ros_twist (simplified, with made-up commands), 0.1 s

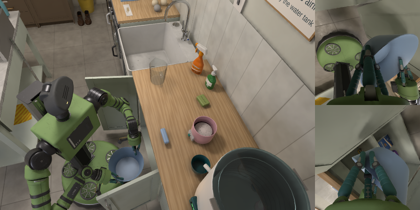R 379 -46 701, 70 36 -62, -50 -38 -78, 12. L 360 153 695, 29 -32 -90, 84 -37 40, 7. Camera 684 -251 1969, -25 52 -82, 87 49 4

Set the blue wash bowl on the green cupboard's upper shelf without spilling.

right_twist: {linear: {x: 0.002, y: -0.004, z: -0.087}, angular: {x: 0.00, y: 0.00, z: 0.00}}
right_gripper: {position: 0.000}
left_twist: {linear: {x: 0.001, y: 0.000, z: -0.087}, angular: {x: 0.00, y: 0.00, z: 0.00}}
left_gripper: {position: 0.000}
